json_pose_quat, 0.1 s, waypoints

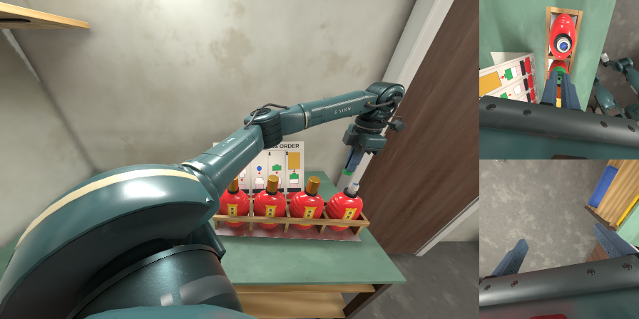R 377 -298 343, 0 0 -100, 0 100 0, 110. L 598 221 304, -1 0 -100, -69 -72 0, 8. Base. Head 56 32. Camera 79 74 591, 47 70 -54, 83 -56 0
{"right": {"position": [0.377, -0.298, 0.343], "rotation": [0.001, 0.001, 1.000, -0.001], "gripper": 0.110}, "left": {"position": [0.598, 0.221, 0.304], "rotation": [0.001, 0.927, -0.374, -0.003], "gripper": 0.008}, "base": [0.000, 0.000, 0.000], "head": [0.977, 0.566]}

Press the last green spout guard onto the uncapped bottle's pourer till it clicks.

{"right": {"rotation": [0.000, 0.001, 1.000, 0.000]}, "left": {"position": [0.625, 0.194, 0.285], "rotation": [-0.002, 0.934, -0.358, 0.002], "gripper": 0.006}, "head": [0.968, 0.568]}
